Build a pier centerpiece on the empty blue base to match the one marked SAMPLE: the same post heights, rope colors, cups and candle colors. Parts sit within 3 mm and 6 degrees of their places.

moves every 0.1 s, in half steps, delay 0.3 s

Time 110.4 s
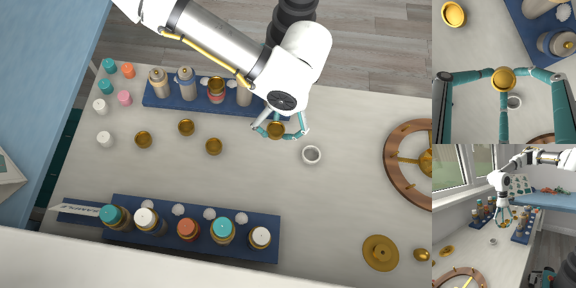C568 R531672331500600499592500540040t500473699i523513699m477513699e454570359

R507470619502494501500
R507502593
R504522560
R503530528502498501500
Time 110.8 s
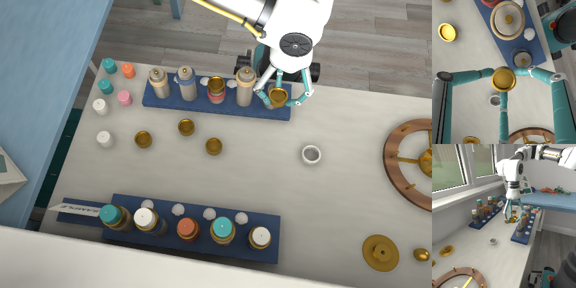C568 R532660348500600499590500543040t500473699i523513699m477513699e450561364

R504522512
hold
R503504502
R502500501
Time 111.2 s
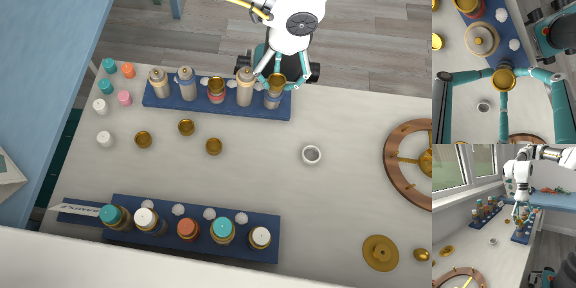C568 R532663358500600499590500544040t500473699i523513699m477513699e449561365

hold
hold
R502500501
R501504503
R501506503
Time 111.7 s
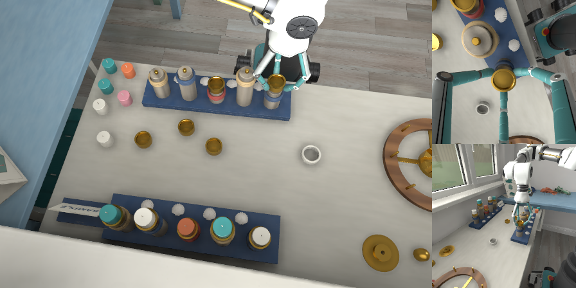C568 R533664358500600500590500544040t500473699i523513699m477513699e450562364

R501508503
R503508502
R503510502
R503510502
R502510501
